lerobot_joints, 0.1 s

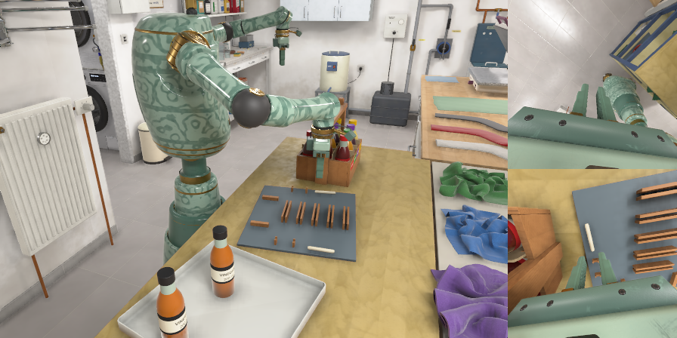R joints 61 58 -75 103 -139 98 28, 429 -314 944, -1 0 -100, -24 -97 0, 24. L joints 89 78 -72 94 136 -129 64, 414 494 1160, 0 0 -100, 3 -100 0, 16. Torso joints 421. Base. Camera 166 -1339 1440, 5 91 -42, 100 -6 -2
{"right_j1.pos": 61.1, "right_j2.pos": 57.8, "right_j3.pos": -75.1, "right_j4.pos": 102.5, "right_j5.pos": -139.0, "right_j6.pos": 97.8, "right_j7.pos": 27.8, "right_grip.pos": 22, "left_j1.pos": 88.6, "left_j2.pos": 78.0, "left_j3.pos": -71.9, "left_j4.pos": 93.7, "left_j5.pos": 136.5, "left_j6.pos": -129.5, "left_j7.pos": 63.8, "left_grip.pos": 15, "t1.pos": 421.5, "forward.pos": 0.0, "left.pos": 0.0, "turn_left.pos": 0.0}

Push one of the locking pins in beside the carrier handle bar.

{"right_j1.pos": 58.0, "right_j2.pos": 56.3, "right_j3.pos": -75.2, "right_j4.pos": 99.8, "right_j5.pos": -139.9, "right_j6.pos": 93.8, "right_j7.pos": 29.1, "right_grip.pos": 21, "left_j1.pos": 88.6, "left_j2.pos": 78.0, "left_j3.pos": -71.9, "left_j4.pos": 93.7, "left_j5.pos": 136.4, "left_j6.pos": -129.4, "left_j7.pos": 63.7, "left_grip.pos": 15, "t1.pos": 421.5, "forward.pos": 0.0, "left.pos": 0.0, "turn_left.pos": 0.0}
